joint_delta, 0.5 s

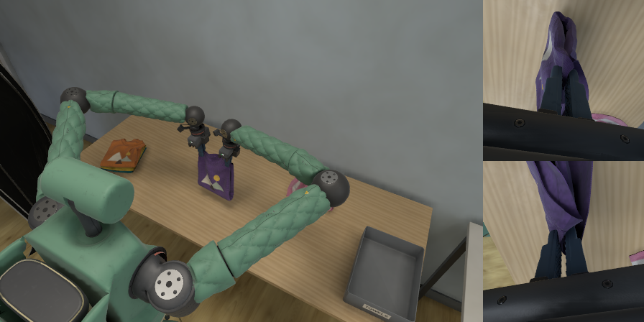R joints 106 33 -104 109 -78 75 -17, 719 -25 285, 1 11 -99, 100 -1 1, 7. L joints 106 42 -104 112 102 -77 -23, 719 116 284, 0 -11 -99, 100 0 0, 6. Torso joints 698. Base. Camera -180 -585 1332, 63 34 -70, 49 -87 1

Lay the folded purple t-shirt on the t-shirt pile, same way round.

R525520505585508499563499 L518531513588504492560498 B500500500
